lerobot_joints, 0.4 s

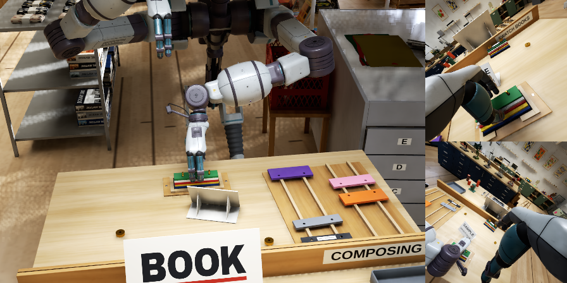R joints 118 57 -52 114 -101 107 -129, 621 -269 497, 0 0 -100, 100 0 0, 119, tips 21 -14 152, 30 130 154, 6 130 155. L joints 112 11 -103 99 48 -77 94, 695 -196 63, 2 -1 -100, -100 7 -2, 46, tips 21 -25 154, 30 -91 155, 5 -91 155. Torso joints 487. Base. Camera 2137 -360 1022, -85 14 -50, 17 99 -2
{"right_j1.pos": 117.5, "right_j2.pos": 56.6, "right_j3.pos": -51.6, "right_j4.pos": 114.4, "right_j5.pos": -101.1, "right_j6.pos": 106.8, "right_j7.pos": -129.4, "right_grip.pos": 100, "right_thumb_x.pos": 21.3, "right_thumb_y.pos": -13.6, "right_thumb_z.pos": 151.9, "right_index_x.pos": 30.0, "right_index_y.pos": 129.6, "right_index_z.pos": 153.6, "right_middle_x.pos": 5.7, "right_middle_y.pos": 130.2, "right_middle_z.pos": 154.5, "left_j1.pos": 111.7, "left_j2.pos": 10.6, "left_j3.pos": -103.0, "left_j4.pos": 99.4, "left_j5.pos": 48.2, "left_j6.pos": -76.6, "left_j7.pos": 94.5, "left_grip.pos": 39, "left_thumb_x.pos": 21.1, "left_thumb_y.pos": -24.7, "left_thumb_z.pos": 153.6, "left_index_x.pos": 30.3, "left_index_y.pos": -91.3, "left_index_z.pos": 154.6, "left_middle_x.pos": 5.5, "left_middle_y.pos": -91.3, "left_middle_z.pos": 154.7, "t1.pos": 487.1, "forward.pos": 0.0, "left.pos": 0.0, "turn_left.pos": 0.0}

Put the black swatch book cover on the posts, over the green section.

{"right_j1.pos": 117.4, "right_j2.pos": 56.6, "right_j3.pos": -51.6, "right_j4.pos": 114.5, "right_j5.pos": -101.1, "right_j6.pos": 106.7, "right_j7.pos": -129.4, "right_grip.pos": 100, "right_thumb_x.pos": 21.2, "right_thumb_y.pos": -13.5, "right_thumb_z.pos": 151.9, "right_index_x.pos": 30.0, "right_index_y.pos": 129.5, "right_index_z.pos": 153.6, "right_middle_x.pos": 5.7, "right_middle_y.pos": 130.2, "right_middle_z.pos": 154.5, "left_j1.pos": 114.6, "left_j2.pos": 11.4, "left_j3.pos": -101.0, "left_j4.pos": 100.3, "left_j5.pos": 51.7, "left_j6.pos": -77.9, "left_j7.pos": 92.7, "left_grip.pos": 39, "left_thumb_x.pos": 21.2, "left_thumb_y.pos": -24.6, "left_thumb_z.pos": 153.7, "left_index_x.pos": 30.3, "left_index_y.pos": -91.7, "left_index_z.pos": 154.6, "left_middle_x.pos": 5.5, "left_middle_y.pos": -91.7, "left_middle_z.pos": 154.6, "t1.pos": 487.8, "forward.pos": 0.0, "left.pos": 0.1, "turn_left.pos": 0.0}
